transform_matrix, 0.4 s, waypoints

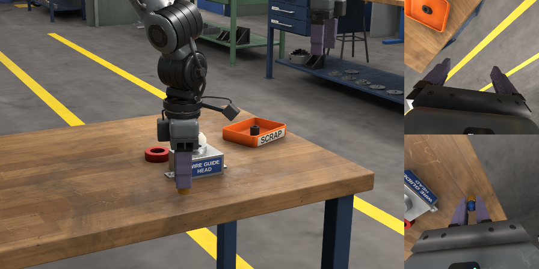R 373 -471 40, 0 0 -100, 55 -83 0, 21. L 453 98 202, 0 0 -100, 0 100 0, 94. Base. Camera 922 -1458 491, -44 85 -31, 89 46 0
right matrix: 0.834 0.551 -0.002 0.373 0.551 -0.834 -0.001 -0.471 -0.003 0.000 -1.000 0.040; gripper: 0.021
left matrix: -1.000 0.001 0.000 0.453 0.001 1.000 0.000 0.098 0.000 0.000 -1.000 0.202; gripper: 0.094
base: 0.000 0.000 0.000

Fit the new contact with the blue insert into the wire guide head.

right matrix: 0.830 0.558 -0.002 0.356 0.558 -0.830 -0.003 -0.421 -0.004 0.001 -1.000 0.093; gripper: 0.000
left matrix: -1.000 0.000 0.000 0.453 0.000 1.000 0.000 0.098 0.000 0.000 -1.000 0.202
